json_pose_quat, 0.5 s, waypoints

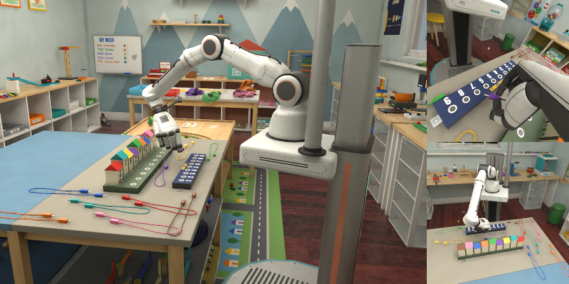R 571 -39 830, -18 -19 -96, -70 71 -1, 1, tips 24 50 154, 26 80 157, 9 64 89, -15 61 79, -31 59 72. Base. Camera -274 1303 1338, 43 -86 -28, -89 -45 2
{"arm": {"position": [0.571, -0.039, 0.830], "rotation": [0.121, 0.376, -0.917, 0.055], "gripper": 0.001, "thumb": [0.024, 0.050, 0.154], "index": [0.026, 0.080, 0.157], "middle": [0.009, 0.064, 0.089], "ring": [-0.015, 0.061, 0.079], "little": [-0.031, 0.059, 0.072]}, "base": [0.000, 0.000, 0.000]}

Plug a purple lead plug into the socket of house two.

{"arm": {"position": [0.528, 0.039, 0.947], "rotation": [0.094, 0.371, -0.923, 0.033], "gripper": 0.000, "thumb": [0.026, 0.061, 0.150], "index": [0.028, 0.070, 0.151], "ring": [-0.015, 0.062, 0.079]}}
